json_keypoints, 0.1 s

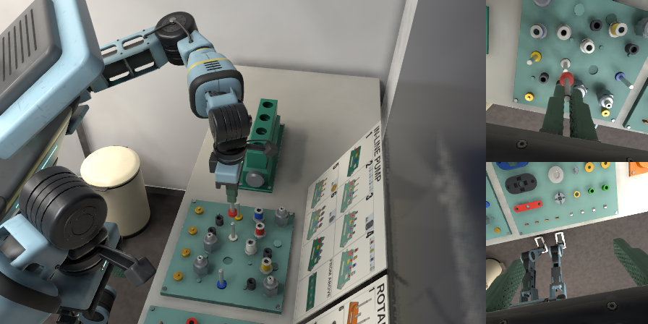R 423 -280 378, 0 0 -100, 0 -100 0, 110. L 519 145 165, 1 0 -100, 1 -100 1, 9. Base. Camera 675 -589 982, -13 71 -69, 99 17 -1
{"right": {"points": [422.7, -279.8, 497.8, 423.0, -215.1, 377.6, 422.7, -345.1, 378.0]}, "left": {"points": [518.1, 146.0, 284.5, 519.0, 131.1, 164.6, 518.9, 159.7, 164.4]}, "base": [0.0, 0.0, 0.000]}

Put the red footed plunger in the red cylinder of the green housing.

{"right": {"points": [422.6, -279.6, 497.9, 422.9, -215.0, 377.7, 422.6, -345.0, 378.2]}, "left": {"points": [521.9, 197.6, 296.0, 522.9, 187.2, 176.0, 522.7, 207.2, 176.0]}, "base": [0.0, 0.1, 0.000]}
